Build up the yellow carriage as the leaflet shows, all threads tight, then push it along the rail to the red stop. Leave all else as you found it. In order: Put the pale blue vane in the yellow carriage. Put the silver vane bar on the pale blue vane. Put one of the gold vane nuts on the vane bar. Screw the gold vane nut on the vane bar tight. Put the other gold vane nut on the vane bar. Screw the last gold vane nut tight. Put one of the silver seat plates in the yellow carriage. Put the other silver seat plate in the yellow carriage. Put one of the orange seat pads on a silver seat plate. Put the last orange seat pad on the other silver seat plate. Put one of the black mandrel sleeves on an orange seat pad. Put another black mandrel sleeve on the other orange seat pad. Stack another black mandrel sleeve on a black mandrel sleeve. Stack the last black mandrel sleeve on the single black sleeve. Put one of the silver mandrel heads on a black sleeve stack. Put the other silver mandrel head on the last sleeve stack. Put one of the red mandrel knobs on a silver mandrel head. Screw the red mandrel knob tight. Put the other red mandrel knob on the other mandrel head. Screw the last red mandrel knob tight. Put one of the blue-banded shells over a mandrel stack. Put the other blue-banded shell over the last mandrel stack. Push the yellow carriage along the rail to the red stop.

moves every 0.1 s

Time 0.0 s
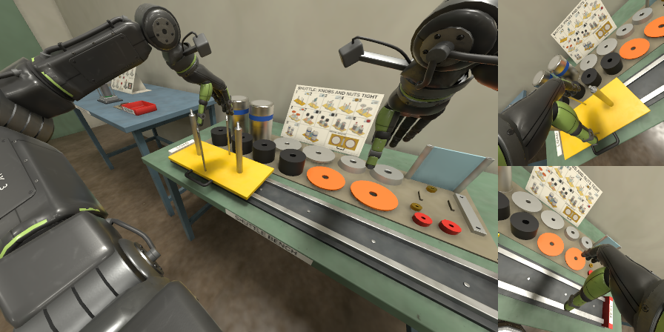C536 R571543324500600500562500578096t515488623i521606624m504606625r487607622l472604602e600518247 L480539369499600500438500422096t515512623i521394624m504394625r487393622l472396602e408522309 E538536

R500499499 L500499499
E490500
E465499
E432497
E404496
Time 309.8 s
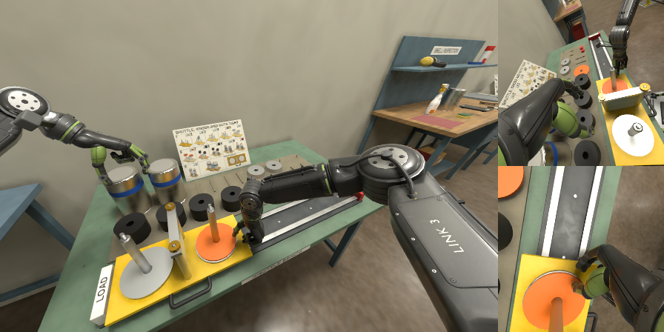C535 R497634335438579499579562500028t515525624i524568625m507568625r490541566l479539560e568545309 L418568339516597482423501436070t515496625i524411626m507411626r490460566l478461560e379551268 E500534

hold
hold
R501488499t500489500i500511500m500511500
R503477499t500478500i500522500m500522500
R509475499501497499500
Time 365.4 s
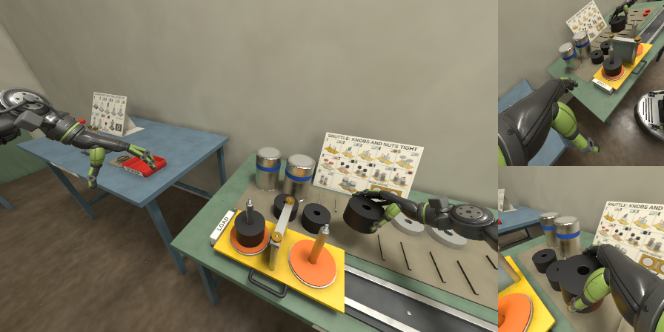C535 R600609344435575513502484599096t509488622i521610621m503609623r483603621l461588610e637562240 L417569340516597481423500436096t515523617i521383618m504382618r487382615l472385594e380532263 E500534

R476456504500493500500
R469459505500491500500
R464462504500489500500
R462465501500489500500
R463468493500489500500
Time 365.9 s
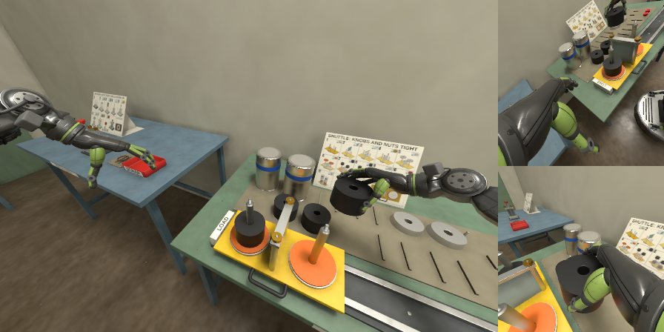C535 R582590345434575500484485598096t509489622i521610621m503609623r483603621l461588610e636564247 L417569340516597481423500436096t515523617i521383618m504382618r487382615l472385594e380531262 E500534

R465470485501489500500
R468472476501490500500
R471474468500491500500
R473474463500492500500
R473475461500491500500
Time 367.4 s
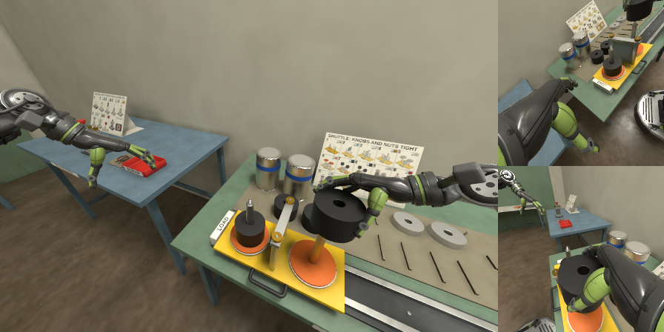C535 R554575313437575481456486589096t509488622i521610621m503609623r483603621l461588610e638557240 L417569340516597481423500436096t515523617i521383618m504382618r487382615l472385594e380531263 E500534

R501498499
hold
R501498499501500500500
R500503501503500501500
R499508503505500502500
R499512502504500502500
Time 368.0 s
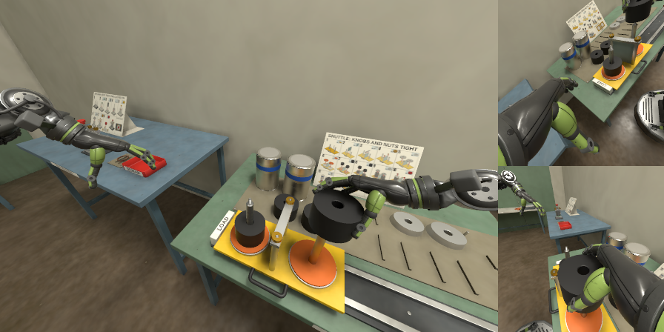C535 R554577314435575484456481588096t509488622i521610621m503609623r483603621l461588610e638557239 L417569340516597481423500436096t515523617i521383618m504382618r487382615l472385594e380532263 E500534

R499515500502500501500
R500516499
R500516499
R500516499
R501518499
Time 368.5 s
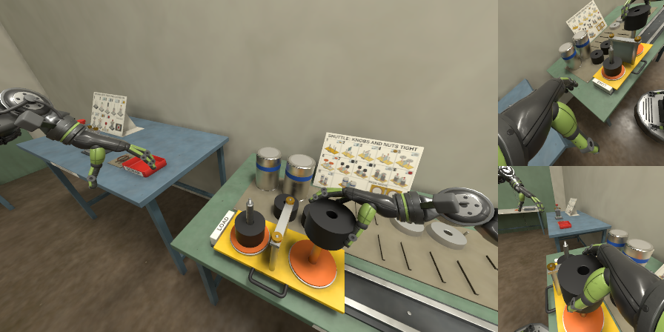C535 R554587315435574485456479588096t509488622i521610621m503609623r483603621l461588610e638557238 L417569340516597481423500436096t515523617i521383618m504382618r487382615l472385594e380532263 E500534

R501524499
R500531499
R500535499
R501537499
R501538500
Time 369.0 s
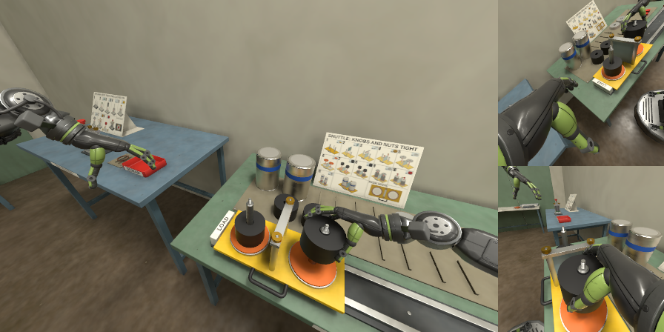C535 R554605314434574485456479587096t509488622i521610621m503609623r483603621l461588610e637561240 L417569340516597481423500436096t515523617i521383618m504382618r487382615l472385594e380532263 E500534

R501537500
R501531500
R501526500
R501517500
R501511499
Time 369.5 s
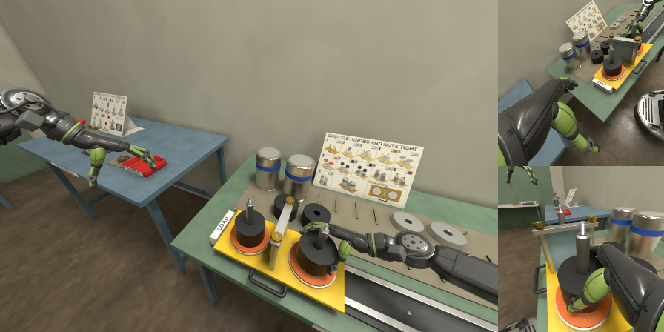C534 R554623314434574484456479587096t510488622i521609621m503608623r483602621l461587610e636569243 L417569340516597481423500436096t515523617i521383618m504382618r487382615l472385594e381531263 E500534

R501506499
R501504499
R501501499
hold
hold
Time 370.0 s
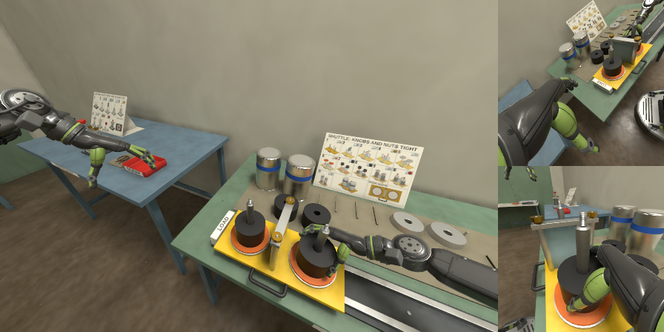C534 R554625315435574485456479587096t510488622i522610621m503609623r484603621l462587610e636570243 L418569340516597481423500436096t515523617i521383618m504382618r487382615l472385594e381532263 E500534

hold
R500502499t497517503i500494502m500496501r501494501l502496501 L501499499
Rt499505501i500498500m500499500r500498500l501499500
Rt500499500i500501499m500501499r500501500l500501500
Rt499497499i500503498m500503498r500503500l499502499
Rt498495499i500505497m500505497r500505500l500503499
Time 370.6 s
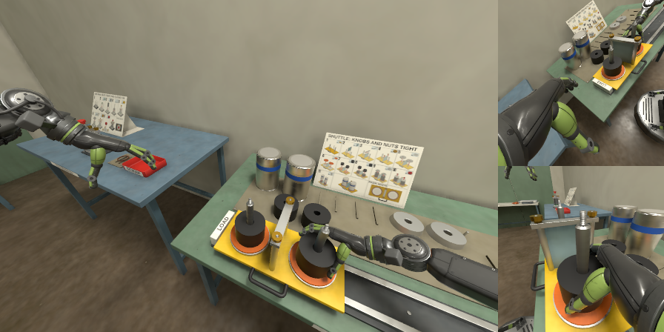C534 R554626315435575485456479587096t512485621i522612619m504611622r484605621l462588610e636570243 L418569340516597481423500436096t515523617i521383618m504382618r487382615l472385594e381532263 E500534

Rt500488493i499514491m500509494r502514494l500521490
Rt501487492i499511493m500508495r503512494l506528484
Rt501490493i499505498m500503499r503509495l508523486
Rt504496495i500496503l506508494
R499499499t502497496i500493505l504503497
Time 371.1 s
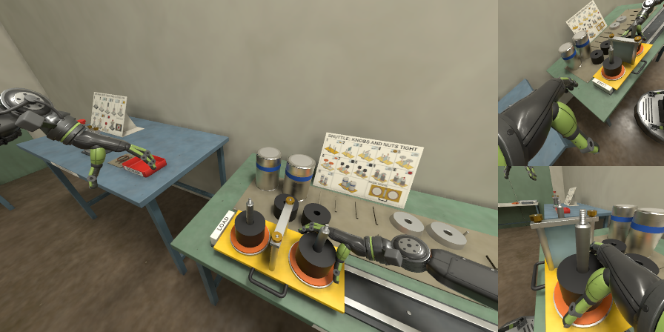C534 R554626314435574485456479587096t514469612i521620615m503618619r487618615l470611598e636570243 L418569340516597481423500436096t515523617i521383618m504382618r487382615l472385594e381532263 E500534

Rr501500500l502503497
Rt501498498l502504497
Rt500497499l500504497
Rt499497498
Rt500499500l500501499
Rt501506505
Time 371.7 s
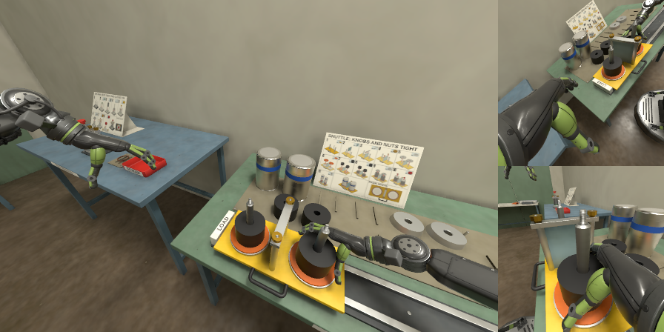C534 R554626314435574485456479587096t515466609i521616617m503617619r488618615l472615595e636570243 L418569340516597481423500436096t515523617i521383618m504382618r487382615l472385594e381532263 E500534

Rt502509507
Rt501508506
hold
Rt499503502
hold
L502499499501501499500
L506500500503503498500
L511501500504505496500
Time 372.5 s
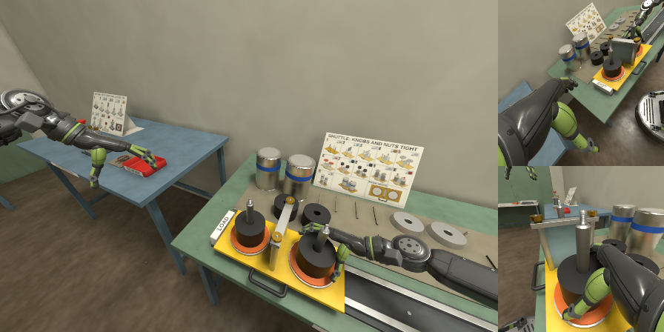C534 R554626314435574485456479587096t515476617i521616617m503617619r488618615l472614595e636570243 L419569341517597483422503437096t515523617i521383618m504382618r487382615l472385594e380532263 E500534

L515501500506507494500
L518500501508508493500
L522500501510510491500
L525500500511510489500e498506501
L527498500513510488500
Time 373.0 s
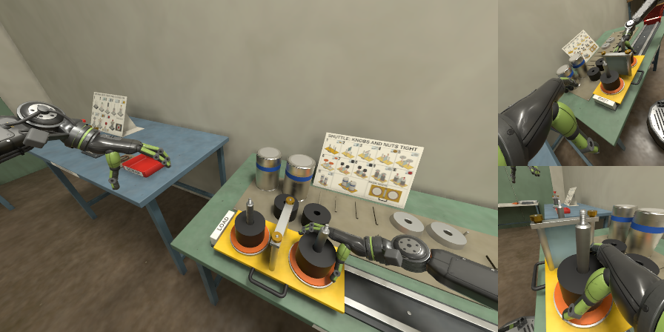C534 R554626314435574485456479587096t515476617i521616617m503617619r488618615l472614595e636570243 L430570342529595495415524453096t515523617i521383618m504382618r487382615l472385594e379536264 E500534

L529496501515510487500
L530495501516509486500
L529493501518508485500
L528490501519505483500
L525483506520500482500
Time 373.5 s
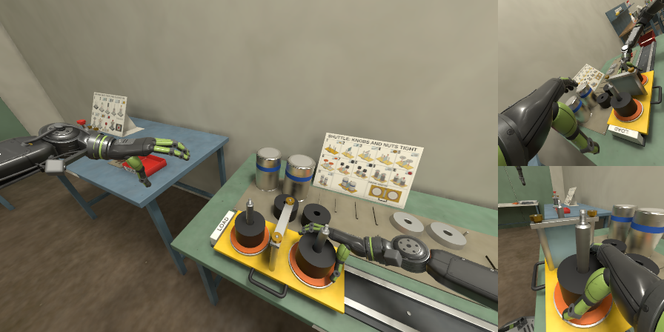C534 R554626314435574485456479587096t515476617i521616617m503617619r488618615l472614595e636571243 L447566344554582519420557479096t515523617i521383618m504382618r487382615l472385594e378543264 E500534

L517472516521491480500
L503463527519482479500
L488460533515476481500
L475461534510473483500
L466468532506471484500e496506490
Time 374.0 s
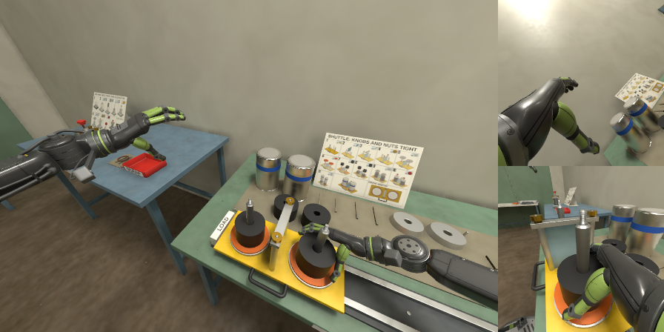C534 R554626314435574485456479587096t515476617i521616617m503617619r488618615l472614595e636571243 L445546361562550561452585479096t515523617i521383618m504382618r488382615l472385594e375551260 E500534

L458477529502469487500e495508489
L453487524497469491500e495511489
L451497517492471493500
L451507510488473495500e495507489
L454516502484476498500e496507488
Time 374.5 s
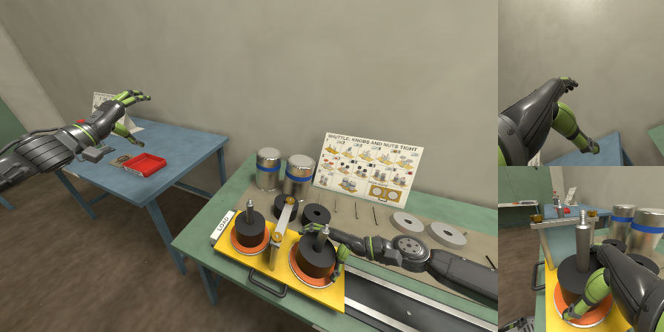C534 R554626314435574485456479587096t515476617i521616617m503617619r488618615l472614595e636570243 L418542373529549582485587453096t515523617i521383618m504382618r488382615l472385594e373554254 E500534

Re500501499 L459525493479480501500e496507488
L465528485477484501500e497504487
L469525481476487500500e497502489
Re499502500 L472521479476489499500e499502494
L478516478476492499500e500501498
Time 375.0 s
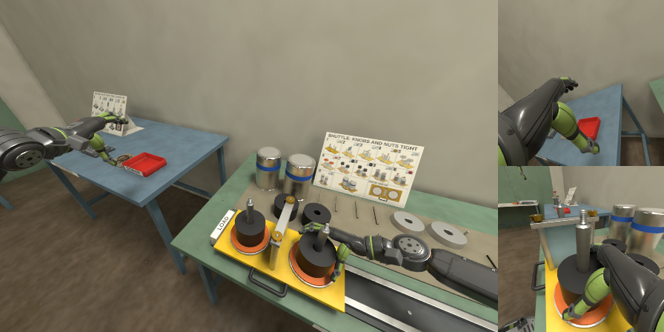C534 R554626314435574484456479587096t515476617i521616617m503617619r488618615l472614595e636571243 L399557364508581559504559419096t515523617i521383618m504382618r488382615l472385594e372556249 E500534

L484515477477496499500e500499500
L492514477477501499500e502501506
L501511479478507500500e504503513
L512509485479515501500e506504522
L520506490482521501500
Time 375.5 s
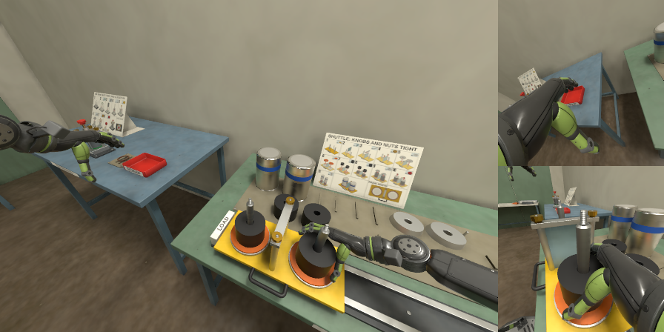C534 R554626315435574485456479587096t515476617i521616617m503617619r488618615l472614595e636571243 L397566352512597519496520402096t515523617i521383618m504382618r488382615l472385594e373557254 E500534

L524501491485525501500
L525498490488526500500
L524495488490525499500
L521493488493524498500
L518492488495523498500
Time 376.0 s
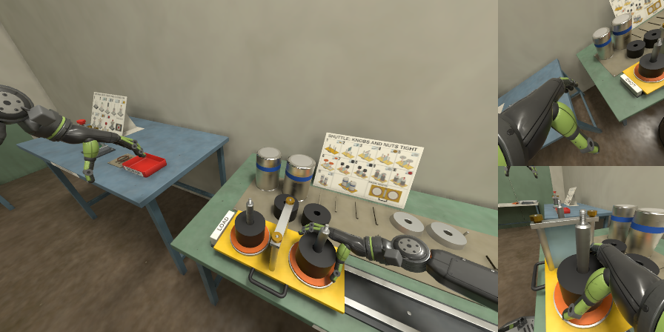C535 R554626314435574485456479587096t515476617i521616617m503617619r488618615l472614595e636571243 L410565345516598491450500413096t515523617i521383618m504382618r488382615l472385594e379557267 E500534

L515492489496521498500
L513492491497518497500
L511493492498514497500
L508494494499510498500
L504495495500507499500
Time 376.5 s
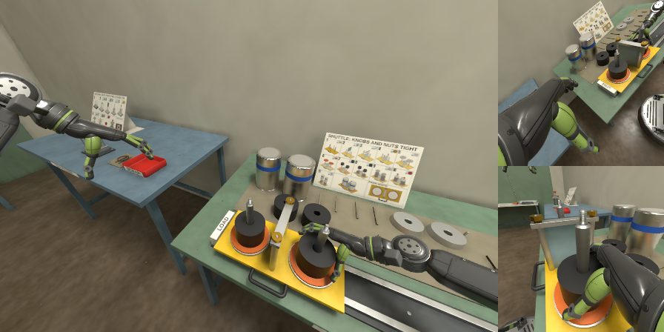C535 R554626314435574485456479587096t515476617i521616617m503617619r488618615l472614595e636571243 L417562341516597482426500433096t515523617i521383618m504382618r488382615l472385594e383556274 E500534

L502497497500504500500
hold
hold
R500489499 L508503502500498498500
R500477499 L518506506499497496500
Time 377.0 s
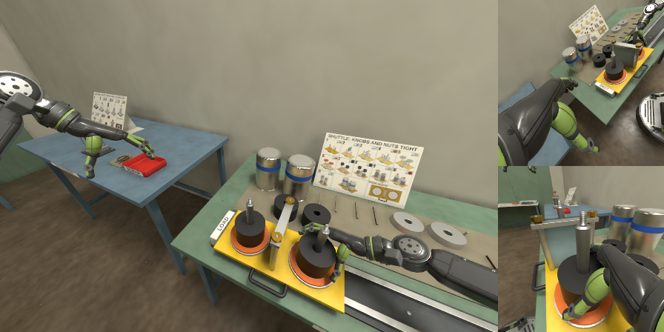C535 R554624314435574485456479587096t515476617i521616617m503617619r488618615l472614595e636570242 L419562341517597481424501435096t515523617i521383618m504382618r488382615l472385594e383557275 E500534

R502466500 L526509509498496495500
R505460503501499498500 L532512511498495495500
R513459509502496494500 L537514513499494494500
R522459515502493490500 L541516515498493493500e507509508
R527460519503491489500e498498513 L542516515498493492500e508511509
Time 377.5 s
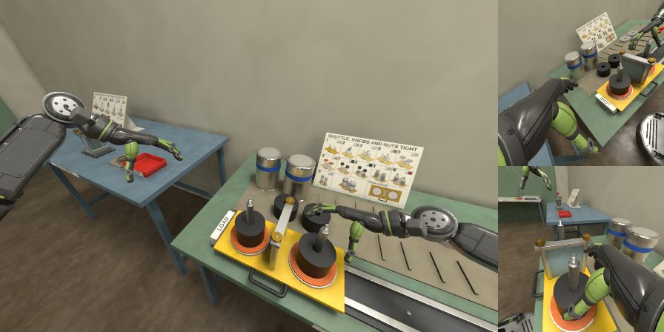C534 R560604319443580483449482584096t515476617i521616617m503617619r488618615l472614595e637563242 L438569348529594480431505428096t515523617i521383618m504382618r488382615l472385594e387562280 E500534

R528460520503491488500 L542516515498493492500e510512510
R527460520503491487500 L542516515498493492500e512514511
R527462519503491487500 L542516515498493492500
R527462519503491488500 L542516514498493492500
R527462518503491488500 L542516514499493493500
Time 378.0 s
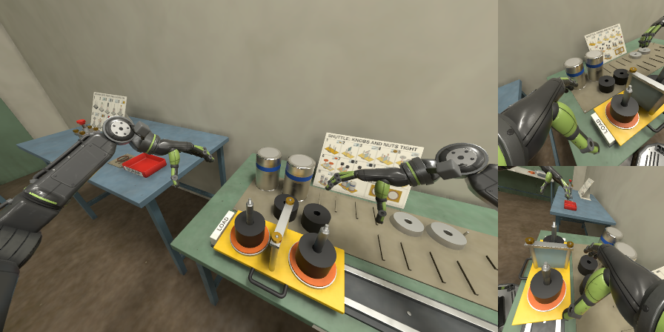C535 R576584330466592480433491573096t515476617i521616617m503617619r488618615l472614595e634565256 L461579357545587480443511419096t515523617i521383618m504382618r488382615l472385594e394569286 E500534

R524466516503492489500 L541516515499493493500
R520471514503493490500 L541516514498493492500
R514478510502494492500 L541516514498493492500
R510484507502496494500 L540515514498493492500e521511512
R505491503 L535513512498493493500
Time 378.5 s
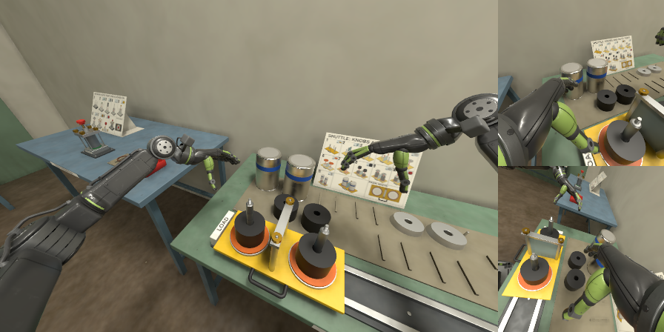C535 R588570338483597482424499565096t515476617i521616617m503617619r488618615l472614595e628561270 L485588366559579484456515412096t515523617i521383618m504382618r488382615l472385594e405576293 E500534

L529511510499494495500
L522509507500496496500
L516505505500497497500
L508502502
hold
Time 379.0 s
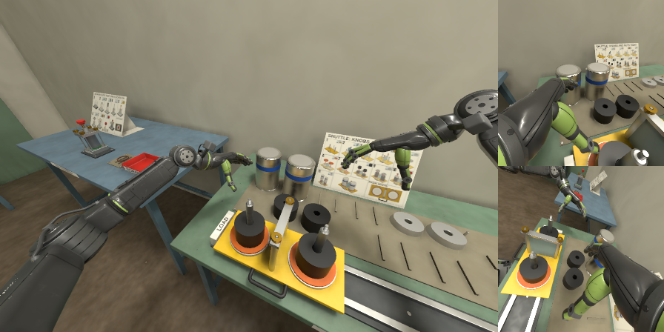C535 R588569338484597482424499564096t515476617i521616617m503617619r488618615l472614595e627560270 L496592371565575487463516408096t515523617i521383618m504382618r488382615l472385594e412580297 E500534

hold
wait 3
L498498499
hold
hold
hold
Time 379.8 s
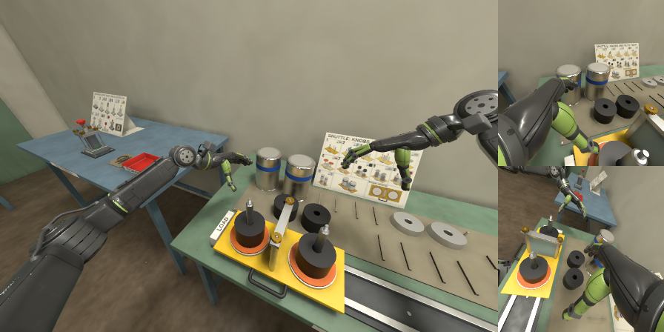C535 R588569338484597482424499564096t515476617i521616617m503617619r488618615l472614595e627561270 L496592371565575487463516408096t515523617i521383618m504382618r488382615l472385594e412580297 E500534

B501501496
B503505486
B506510470
B509514455
B512518444
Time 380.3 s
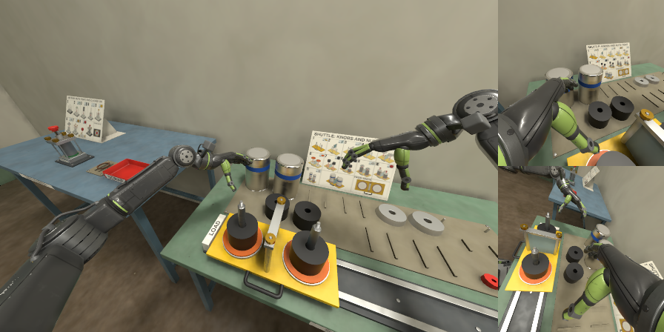C535 R588569338484597482424499564096t515476617i521616617m503617619r488618615l472614595e627561273 L496592371565575487463516408096t515523617i521383618m504382618r488382615l472385594e411580294 E500534

B515521436
B516522431
B515522431
B514520435
B513518442
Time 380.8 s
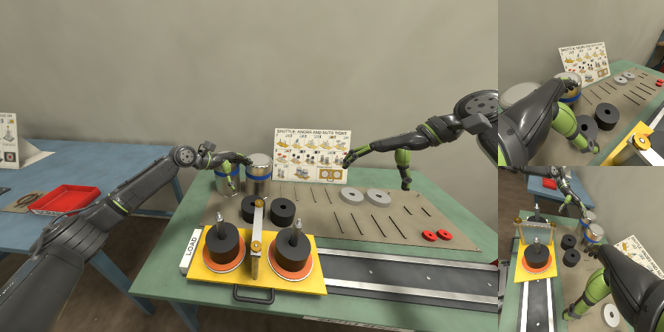C535 R588569338484597482424499565096t515476617i521616617m503617619r488618615l472614595e628561272 L496592371565575487463516408096t515523617i521383618m504382618r488382615l472385594e411580294 E500534

B510515453
B507511467
B504505482
hold
hold
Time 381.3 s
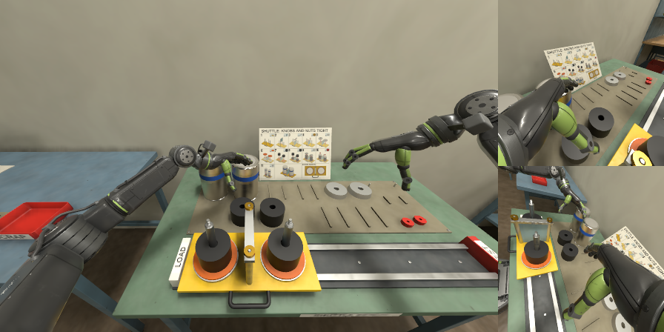C535 R588569338484597482424499564096t515476617i521616617m503617619r488618615l472614595e628560270 L496592371565575487463516408096t515523617i521383618m504382618r488382615l472385594e412580296 E500534

hold
hold
hold
L496508497
L495517494
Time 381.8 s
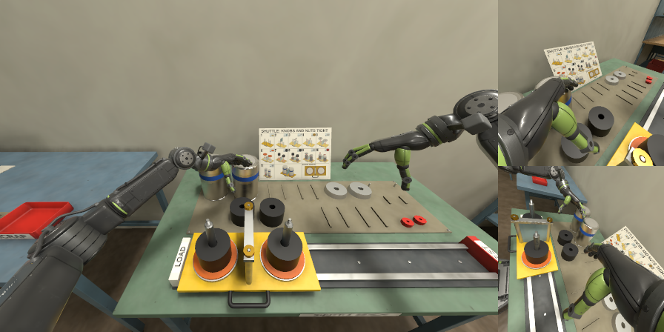C535 R588570338484597482424499564096t515476617i521616617m503617619r488618615l472614595e627561270 L495595370565575487463516408096t515523617i521383618m504382618r488382615l472385594e411580296 E500534

L496526494
L497532496
L498538497500500499500
L499541499
L499538499
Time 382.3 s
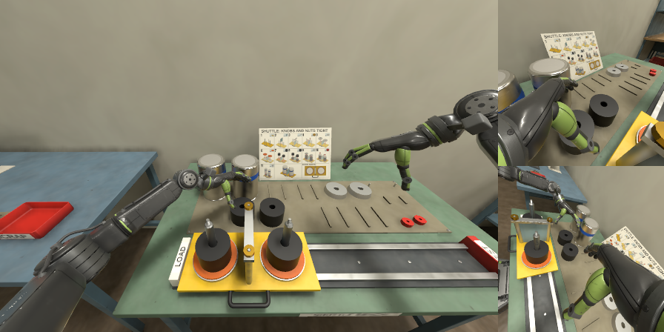C535 R588569338484597482424499564096t515476617i521616617m503617619r488618615l472614595e627561270 L495615369565575487463516408096t515523617i521383618m504382618r488382615l472385594e411590292 E500534

L499532499
L499524499
L499516499
L499508499
hold
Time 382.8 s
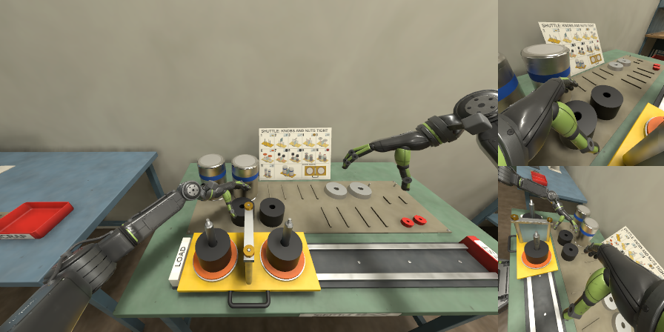C535 R588569338484597482424499564096t515476617i521616617m503617619r488618615l472614595e627561270 L494625369565575487463516408096t515523617i521383618m504382618r488382615l472385594e414596289 E500534

L500499499
hold
hold
hold
L500508501
L501517504e509504502
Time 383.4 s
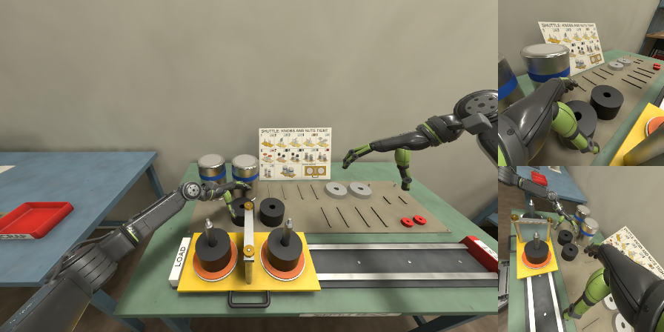C535 R588569338484597482424499564096t515476617i521616617m503617619r488618615l472614595e627561270 L495627369565575487463516408096t515523617i521383618m504382618r488382615l472385594e415597290 E500534

L500522503500500500500
L499523501
L499524498
L499519499
L499511499
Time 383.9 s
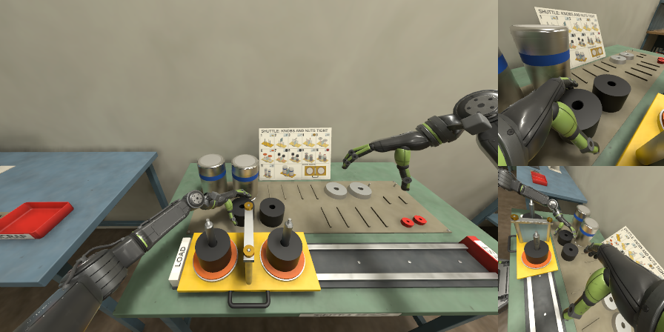C535 R588570338484597482424499564096t515476617i521616617m503617619r488618615l472614595e627561270 L495640370565575487463516408096t515523617i521383618m504382618r488382615l472385594e419601289 E500534

L499503499
hold
hold
Lt493498501i501504502m500506503r499508503l498503503
Lt494489505i501509504m500509502r499509503l496503503
Lt494490504m500509502r497509503l497507506
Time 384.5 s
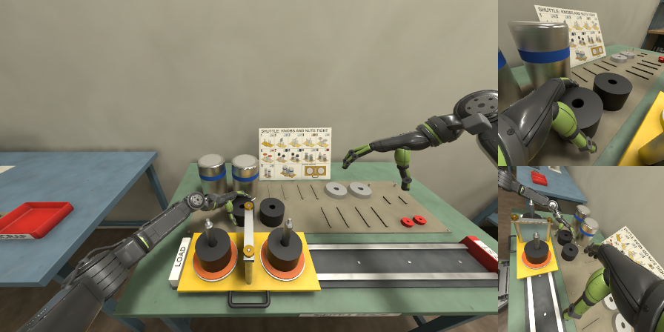C535 R588570338484597482424499564096t515476617i521616617m503617619r488618615l472614595e627561270 L495640370565575487463516408096t509518620i522387620m504387620r487389617l469388597e420602288 E500534

Lt496490504i500504502m500503503r498509503l497507505
Lt497485504i499504502m500503503r499509502l497508505
Lt496481505i499509503m500508502r500509502l497508505
Lt495478504m500509501r500509502l498508504
L500500499t497478503l498508504
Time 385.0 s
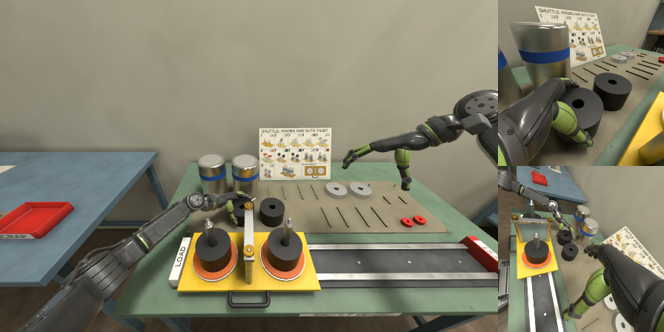C535 R588569338484597482424499564096t515476617i521616617m503617619r488618615l472614595e627561270 L495640370565575487463517408096t504510622i522388620m503388622r484393619l465400605e420602288 E500534

Lt499477504r501509502l498508504
Lt501485503m500509501r501510502l498509503
Ll499509503
Lt501486503l499509503
L500498499
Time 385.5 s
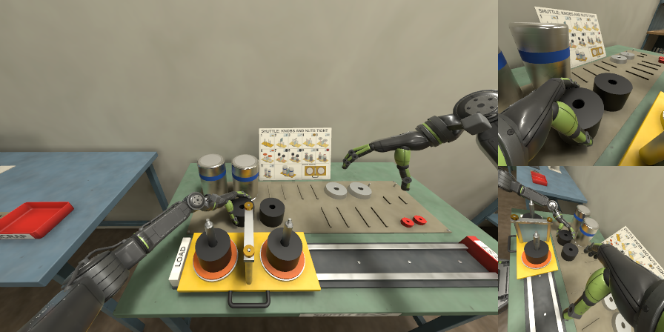C535 R588570338484597482424499564096t515476617i521616617m503617619r488618615l472614595e627561270 L495640370565575488463517409096t505510622i522388620m503389622r485394619l461409608e420602288 E500534

L499489498
L499478498
L499464500
L500454500
L498449498e487477508
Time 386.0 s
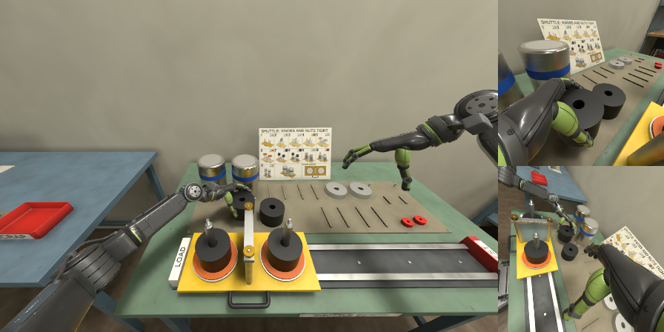C535 R588569338484597482424499564096t515476617i521616617m503617619r488618615l472614595e627560270 L495626370565575487463516408096t506512622i521390621m502390622r484396620l460411609e416597289 E500534

L497447496e486475508
L495450492
L494454488
L493456485
L492458482500501500500
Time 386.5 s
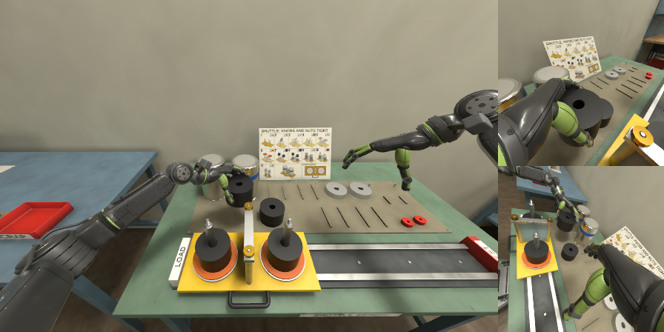C535 R588569338484597482424499564096t515476617i521616617m503617619r488618615l472614595e627560270 L493601364565575487463516408096t506512622i521390621m502390622r484396620l460411609e407586291 E500534

L490461477
L488463473
L486466469
L485469466e477486485
L484472463e476486482
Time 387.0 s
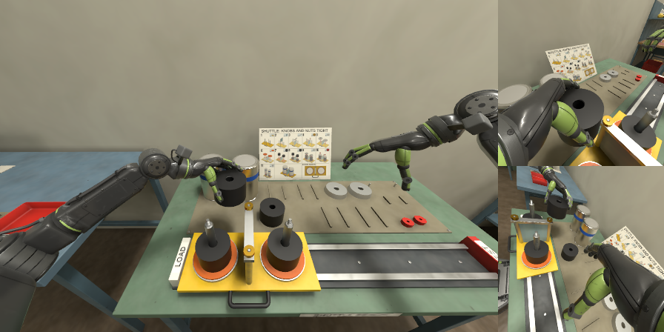C535 R588569338484597482424499564096t515476617i521616617m503617619r488618615l472614595e628561270 L487583348565575487463516408096t506512622i521390621m502390622r484396620l460411609e395578285 E500534

L483473460e475485479
L482475458
L481475457499500500500
L482476457
L483479460
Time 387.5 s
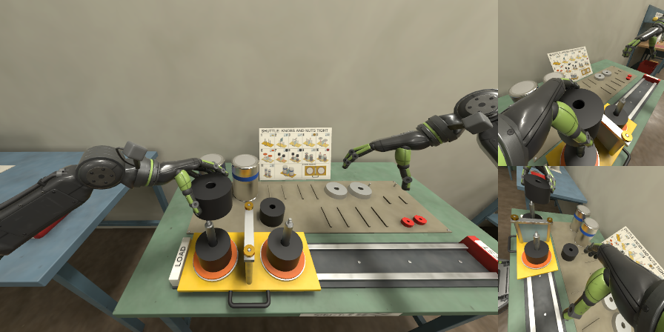C535 R588569338484597482424499564096t515476617i521616617m503617619r488618615l472614595e628560270 L478571326565575487463516408096t506512622i521390621m502390622r484396620l460411609e382570271 E500534

L487489469
L491501480
L495509490
L498510496
L499506499500501500500
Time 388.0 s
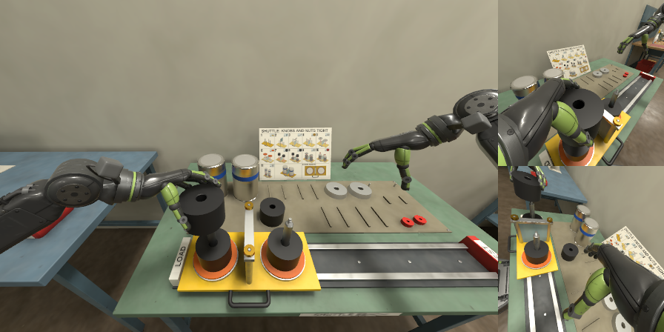C535 R588569338484597482424499564096t515476617i521616617m503617619r488618615l472614595e628560270 L475574318565575486463515408096t506512622i521390621m502390622r484396620l460411609e377568261 E500534

L499501499
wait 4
L500498499
hold
hold
hold
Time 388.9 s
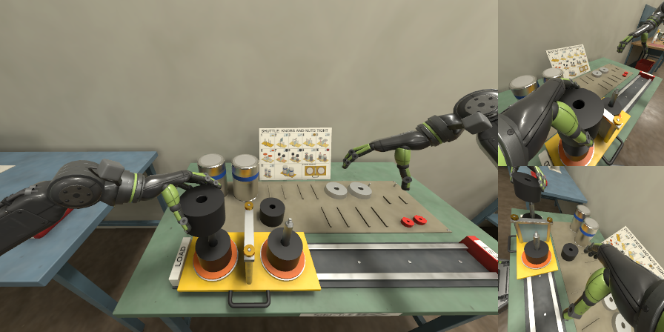C535 R588569338484597482424499564096t515476617i521616617m503617619r488618615l472614595e628560270 L475574318564575486462515409096t506512622i521390621m502390622r484396620l460411609e377568261 E500534

L501499500502500499500
L502503503504500498500
L502508503504500498500
L501512501
L500514499
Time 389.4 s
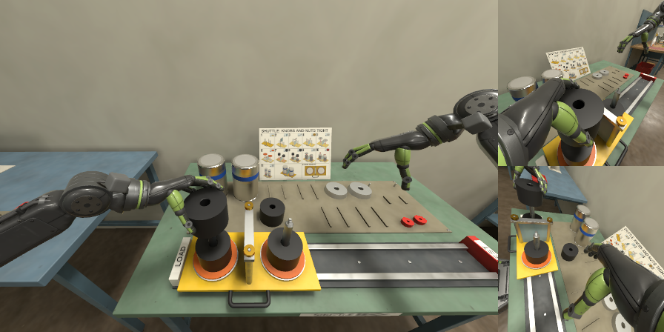C535 R588569338484597482424499564096t515476617i521616617m503617619r488618615l472614595e628560270 L476580320566574489463520409096t506512622i521390621m502390622r484396620l460411609e376570259 E500534

L499515499501500500500
L499516499
L499518499
L499523498
L500528498
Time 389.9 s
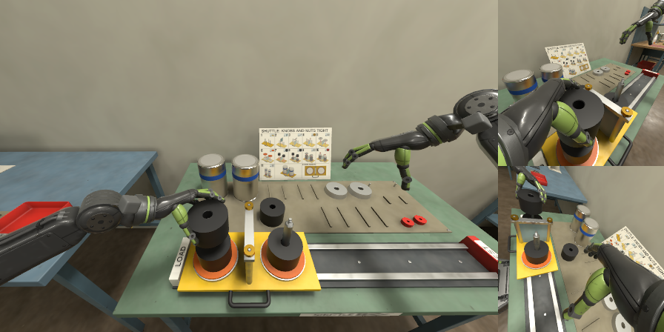C535 R588569338484597482424499564096t515476617i521616617m503617619r488618615l472614595e628560270 L476592320566574490463521410096t505512622i522390621m502390622r484396620l460411609e376573257 E500534

L500529498
L500526498500500499500
L501521498
L501514499
L501508499
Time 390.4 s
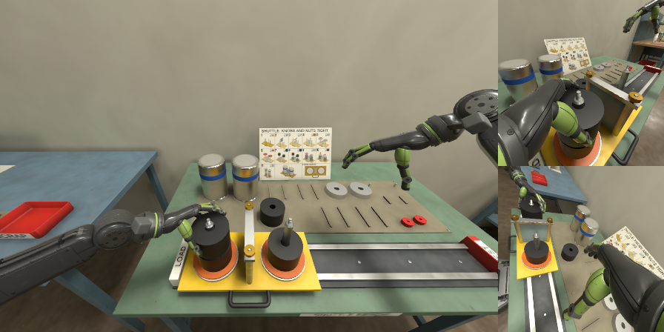C535 R588569338484597482424499564096t515476617i521616617m503617619r488618615l472614595e628560270 L476605320567574489463521409096t505512622i522390621m502390622r483396620l460411609e377577255 E500534

L501505499
L500503499
hold
hold
L500498499
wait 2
L500499499t500492502i500503501m501503500r501504501l501502501
Lt499500500i499500500m500501500r499500500l499500500
Lt500502500i500498499m500498499r500498500l500498499
Lt500503499i500496497m500496497r500496500l500496499
